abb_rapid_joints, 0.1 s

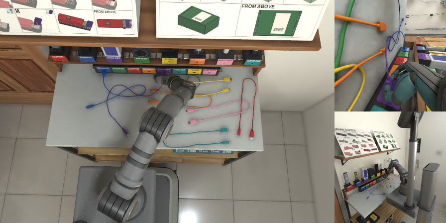R joints 27 63 -1 78 -101 -54 -9, 606 -117 29, 70 -3 -71, 6 100 1, 6, tips 15 26 90, 15 51 91, 6 38 53. Torso joints 578. Base. Camera 90 -152 1145, 29 1 -96, 3 -100 0
MoveAbsJ [26.8,62.9,-0.9,77.5,-100.7,-53.5,-9.0], vmax, fine, tool0;
g_MoveTo 6.0;
Set_thumb [14.9,26.1,90.5];
Set_index [15.0,51.3,91.3];
Set_middle [5.6,38.3,52.8];
Set_torso [578.1];
Set_base [0.0,0.0,0.0];

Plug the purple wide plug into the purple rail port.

MoveAbsJ [25.5,67.9,-4.1,66.2,-109.4,-62.0,-6.0], vmax, fine, tool0;
g_MoveTo 0.0;
Set_thumb [16.8,48.5,76.3];
Set_index [19.8,30.6,76.8];
Set_middle [5.6,38.2,52.9];
Set_base [0.1,0.0,0.0];
